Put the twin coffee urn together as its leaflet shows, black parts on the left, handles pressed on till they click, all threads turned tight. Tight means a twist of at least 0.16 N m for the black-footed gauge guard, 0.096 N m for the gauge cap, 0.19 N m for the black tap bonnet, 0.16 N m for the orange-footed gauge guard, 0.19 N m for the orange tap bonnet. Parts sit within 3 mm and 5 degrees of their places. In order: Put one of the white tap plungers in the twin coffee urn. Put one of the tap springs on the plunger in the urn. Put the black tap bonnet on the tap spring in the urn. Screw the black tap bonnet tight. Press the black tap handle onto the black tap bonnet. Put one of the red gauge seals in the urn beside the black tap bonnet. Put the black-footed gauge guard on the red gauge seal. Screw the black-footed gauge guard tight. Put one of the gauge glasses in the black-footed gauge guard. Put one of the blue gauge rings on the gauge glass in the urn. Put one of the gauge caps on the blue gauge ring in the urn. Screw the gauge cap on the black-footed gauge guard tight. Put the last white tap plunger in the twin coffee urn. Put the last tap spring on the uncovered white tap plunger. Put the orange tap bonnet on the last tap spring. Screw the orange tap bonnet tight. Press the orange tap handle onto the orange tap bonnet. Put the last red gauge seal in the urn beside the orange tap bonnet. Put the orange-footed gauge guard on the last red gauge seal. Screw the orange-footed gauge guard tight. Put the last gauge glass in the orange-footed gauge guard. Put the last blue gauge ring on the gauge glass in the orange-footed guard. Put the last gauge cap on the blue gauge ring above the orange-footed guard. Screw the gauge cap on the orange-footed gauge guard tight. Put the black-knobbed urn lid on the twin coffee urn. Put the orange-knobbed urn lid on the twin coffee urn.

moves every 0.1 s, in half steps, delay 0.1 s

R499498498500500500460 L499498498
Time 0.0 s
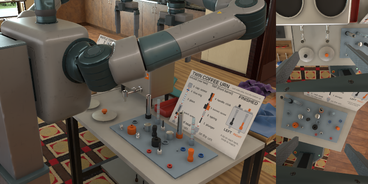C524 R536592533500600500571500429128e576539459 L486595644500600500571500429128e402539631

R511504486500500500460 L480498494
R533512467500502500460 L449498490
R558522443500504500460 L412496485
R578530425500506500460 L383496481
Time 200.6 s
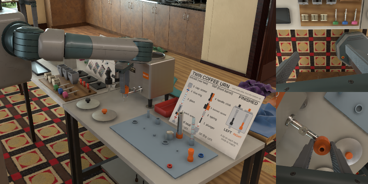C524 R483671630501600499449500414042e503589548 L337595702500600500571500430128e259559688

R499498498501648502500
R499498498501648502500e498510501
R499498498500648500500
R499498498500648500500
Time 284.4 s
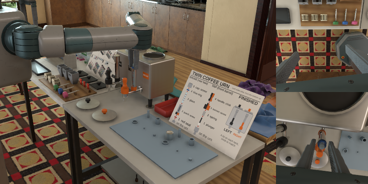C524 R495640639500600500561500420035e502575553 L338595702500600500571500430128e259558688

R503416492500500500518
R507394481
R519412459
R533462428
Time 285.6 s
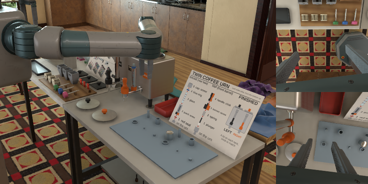C524 R512642605500600500561500421053e509576522 L337595702500600500571500430128e259558688

R553576390
R551576391e492522411
R552576393
R552576393
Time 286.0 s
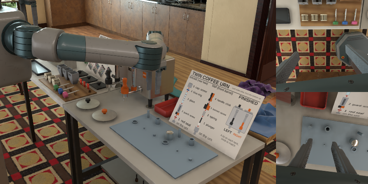C524 R521655587500600500561500421053e509581505 L338595701500600500571500430128e259558688

R552576393
R551576391
R551576391
R550578394
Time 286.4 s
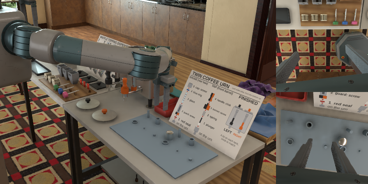C524 R531670567500600500561500421053e506585488 L338595701500600500571500430128e259558688

R546576404
R538574419
R527558444
R514534467
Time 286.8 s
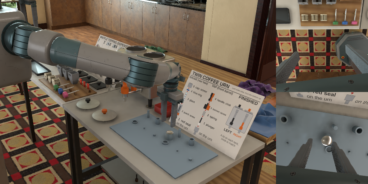C524 R538683553499600500561500420053e503588480 L338595701500600500571500430128e259558688

hold
hold
hold
hold
hold
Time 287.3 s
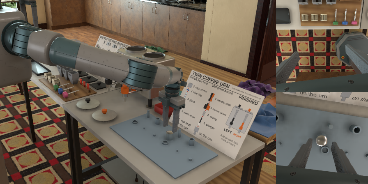C524 R539684552500600500561500420053e503589480 L338595701500600500571500430128e259558688

hold
R498498501
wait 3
R498520501
R499540503
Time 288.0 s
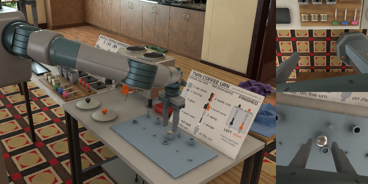C524 R539684552500600500561500420053e503589480 L338595701500600500571500430128e259558688

R501552502
R501550502
R499542498
R497532499
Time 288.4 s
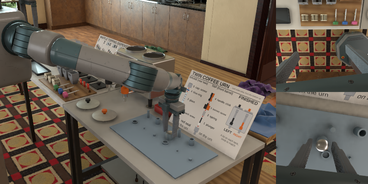C524 R539693552500600500561500420053e503592482 L338595702500600500571500430128e259558688

hold
R497508499
hold
hold
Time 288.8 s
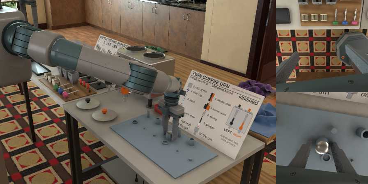C524 R539696552500600500561500420053e503594483 L338595701500600500571500430128e259558688

R500498500500500500460
R499498498500500500460
R500498500500500500460
R499498498502500499490e502496504
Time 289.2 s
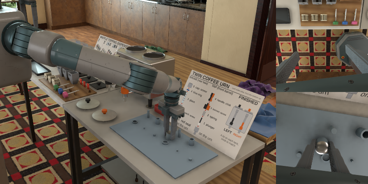C524 R539696552500600500561500420034e503594483 L338595701500600500571500430128e259558688

R499494498502500499490e504490505
R499468498500500500490e503482497
R497440503
R488412521500496500500
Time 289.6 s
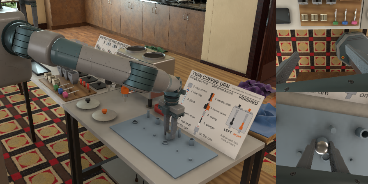C524 R539694552500600500561500420034e503592483 L338595701500600500571500430128e259558688

R474402545500492500500
R463404569500490500500
R454412587500490500500
R450418598500490500500
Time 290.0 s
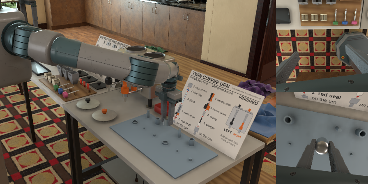C524 R534677562501600501564500423034e505587485 L338595701500600500571500430128e259558688

R449422600500490500500
R449424600501488502500
R446424599501488502500
R446424599500490500500e516474589
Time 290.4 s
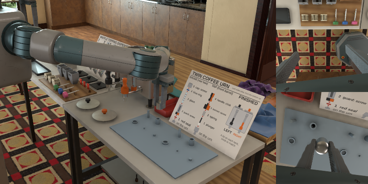C524 R526664579500600501569500428034e507584496 L338595702500600500571500430128e259558688

R446424599500490500500
R447424601500490500500
R447424601500488500500
R447424601500488500500
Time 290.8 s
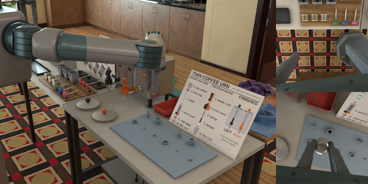C524 R518653594500600500573500431034e509581507 L338595702500600500571500430128e259558688

R449424600500490500500
R448424598501490502500
R448424598501490502500
R448424598500490500500
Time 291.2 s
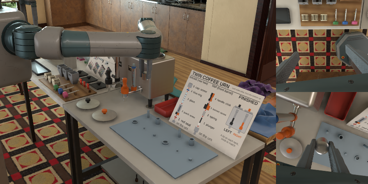C524 R510641611500600500577500436034e509576524 L338595702500600500571500430128e259558688

R446422599502490499500
R446426599502488499500
R448434598502488499500
R455468584500488500500
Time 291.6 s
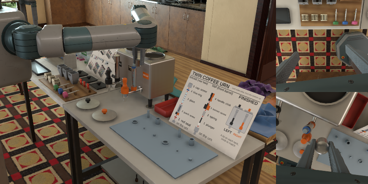C524 R500627630500600500581500442034e505569545 L337595702500600500571500430128e259558688

R466498566500490500500
R480514538500492500500
R491512515502496499500
hold
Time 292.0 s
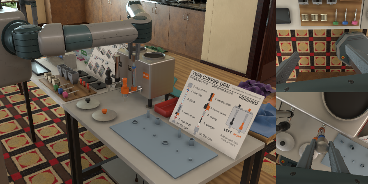C524 R495627639500600500584500446034e502568554 L337596702500600500571500430128e259558688

hold
hold
hold
R499506498
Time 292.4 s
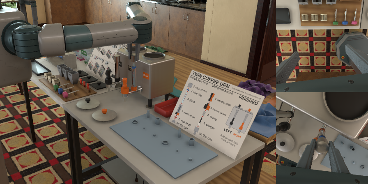C524 R495628639500600500584500446034e502569554 L337595702500600500571500430128e259558688

R501516497
R501522497
R500526496
R500532496
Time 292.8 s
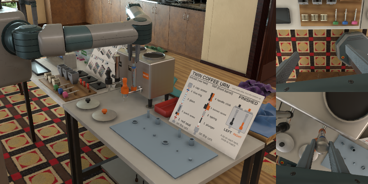C524 R495631639500600500584500446034e502570554 L337595702500600500571500430128e259558688

R500538496
R501534497
R501526497
hold
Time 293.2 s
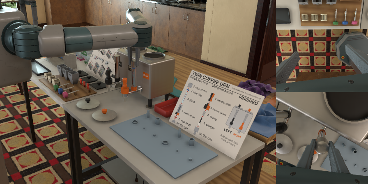C524 R495637639500600500584500446034e502574554 L338595702500600500571500430128e259558688

R498506496
hold
hold
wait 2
R501500497501546502500e499496503
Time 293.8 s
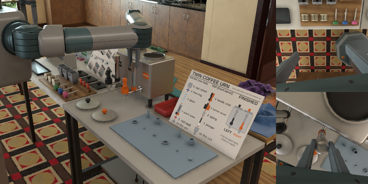C524 R495638639500600500584500446034e502574554 L337595702500600500571500430128e259558688

R501500497501594502500
R501500497501630502500
R501500497501644502500
R501500497501646502500
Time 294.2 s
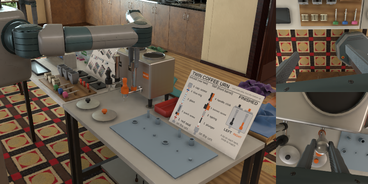C524 R495638639500600500546500411034e502574554 L337595702500600500571500430128e259557688

R501500497501648502500
R501500497501648502500
R501500497501648502500
R501500497501648502500
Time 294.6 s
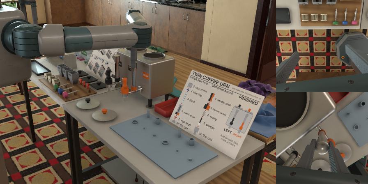C524 R495638639500600500464500407034e502574554 L337595702500600500571500430128e259557688

R501500497501648502500
R501500497502648499500
R501500497502648499500e500500500
R501500497502648499500
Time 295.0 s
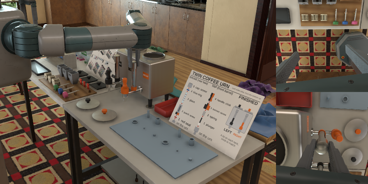C524 R495638639500600499410500457034e502575554 L337595702500600500571500430128e259557688

R501500497502648499500
R501500497500648500500
R501500497502648499500
R501500497502648499500
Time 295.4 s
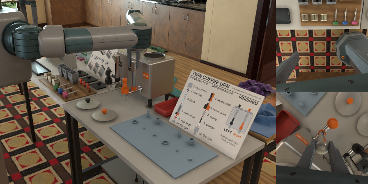C524 R495638639499600499413500549034e502575554 L337595702500600500571500430128e259558688

R501500497502646499500
R501500497500646500500
R499500498500648500500
R499500498500648500500
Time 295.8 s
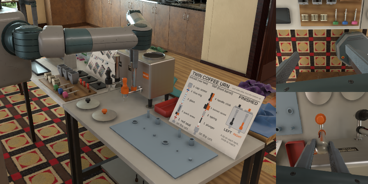C524 R495638639499600500479500598034e502576554 L337595702500600500571500430128e259558688

R499500498500648500500
R499500498500642500500e498500505
R499500498500604500500
R501500497500554500510
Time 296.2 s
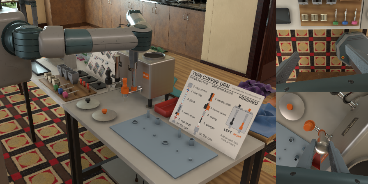C524 R495638639500600500559500581034e502576554 L338595702500600500571500430128e259558688

R501500497500480500500
R501500497500418500500
R498498496502376499500
R498496496502360499500
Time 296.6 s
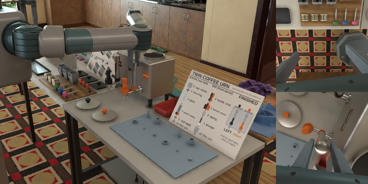C524 R495638639499600500548500588044e502576554 L338595702500600500571500430128e259558688

R500496496502354499500
R501498497500354500500
R501498497500352500500
R499498498500352500500
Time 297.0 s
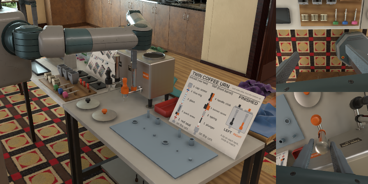C524 R495638639500600500467500594044e502576554 L337595702500600500571500430128e259558688

R499498498502352499500
R500498496502352499500
R500498496502352499500
R500498496500352500500
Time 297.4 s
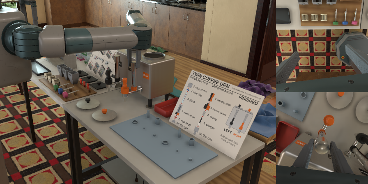C524 R495638639500600500407500536044e502575554 L337595702500600500571500430128e259558688

R501498497500354500500
R499498498500354500500
R499498498500352500500
R498498496500352500500
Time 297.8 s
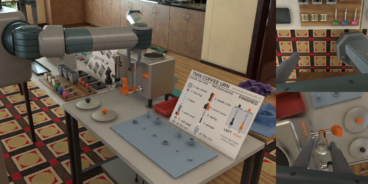C524 R495638639500600500407500464044e502575554 L337595702500600500571500430128e259558688

R500498496500352500500
R500498496500352500500
R501498497500352500500e498492505
R501498497502352499500
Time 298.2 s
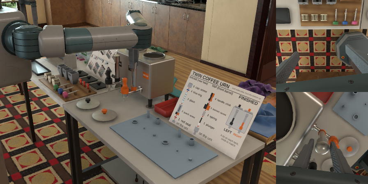C524 R495638639500600500477500403044e502574554 L337595702500600500571500430128e259558688

R499498498502354499500
R498500496500354500500
R498500496500356500500
R501498497500390500500
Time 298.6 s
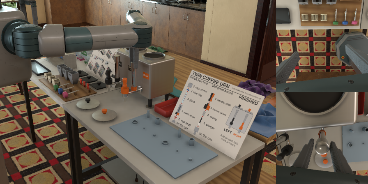C524 R495638639500600500558500418044e502574554 L337595702500600500571500430128e259558688

R501498497500436500500
hold
hold
hold
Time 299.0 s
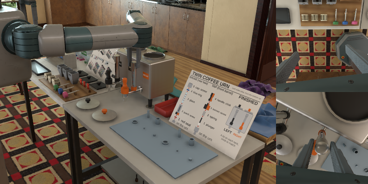C524 R495638639500600500584500446044e502574554 L337595702500600500571500430128e259558688

hold
R498498496500500500460
R498498496500500500460
R498498496500500500461
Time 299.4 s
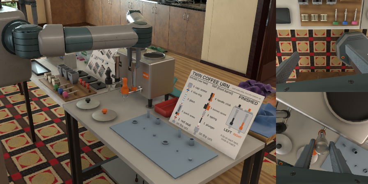C524 R495638639500600500584500446034e502574554 L337595702500600500571500430128e259558688

hold
R500498496500518500500
R500498496500562500500
R500498496500606500500
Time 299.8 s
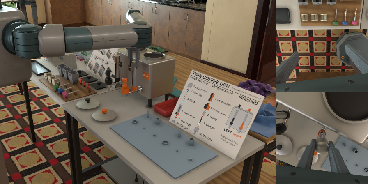C524 R495638639500600500581500442034e502574554 L338595702500600500571500430128e259558688

R498498496500632500500
R498498496500642500500
R499498498500646500500
R499498498500648500500
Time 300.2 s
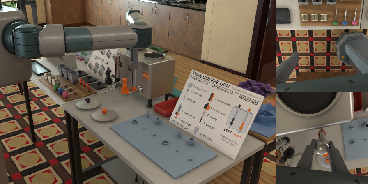C524 R495638639500600500510500401034e502574554 L338595702500600500571500430128e259558688

R499498498500648500500
R499498498500648500500e498502501
R499498498500648500500
R499498498500648500500
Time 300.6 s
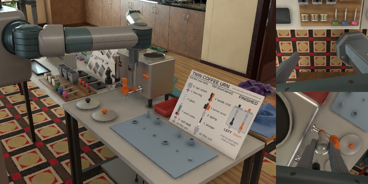C524 R495638639500600500439500420034e502575554 L338595702500600500571500430128e259558688

R499498498500648500500
R499498498500648500500
R499498498500648500500
R499498498500648500500e498500505
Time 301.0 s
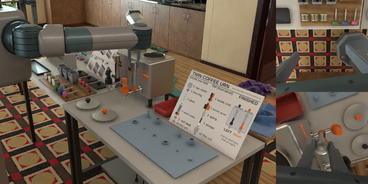C524 R495638639500600500400500504034e502576554 L337595702500600500571500430128e259558688

R499498498500648500500
R501498497500648500500
R501498497500648500500
R501498497500648500500
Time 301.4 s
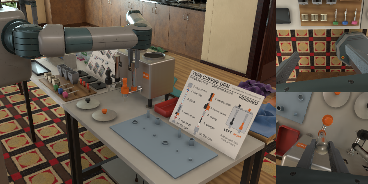C524 R495638639500600500438500578034e502576554 L337595702500600500571500430128e259558688

R501498497500648500500
R501498497500648500500
R501498497500646500500
R501498497500646500500e499498503
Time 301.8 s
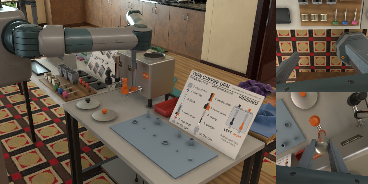C524 R495639639500600500518500598034e502577554 L337595702500600500571500430128e259558688

R501498497500634500500
R501498497500592500500
R501498497500534500510
R501498497500460500500
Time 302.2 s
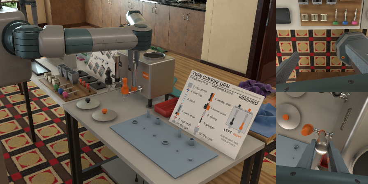C524 R495639639500600500569500573034e502576554 L337595702500600500571500430128e259558688

R500498496502402499500
R498498496502370499500
R498498496502358499500
R499498498500354500500
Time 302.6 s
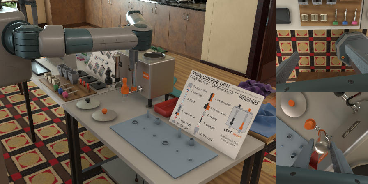C524 R495639639500600500513500599044e502576554 L338595702500600500571500430128e259558688

R501498497500352500500
R501498497500352500500
R500498496500352500500
R498498496500352500500
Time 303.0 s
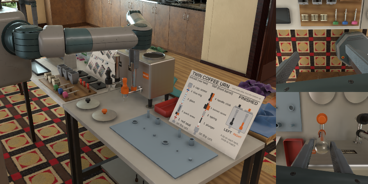C524 R495639639500600500434500575044e502576554 L337595702500600500571500430128e259558688

R498498496502352499500
R499498498502352499500
R501498497502352499500
R501498497500352500500
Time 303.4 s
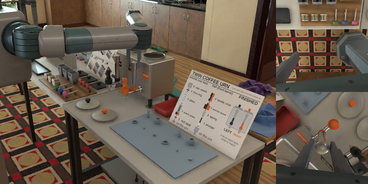C524 R495638639500600500400500499044e502575554 L337595702500600500571500430128e259558688

R500498496500352500500
R500498496500352500500
R500498496500354500500
R501498497500354500500
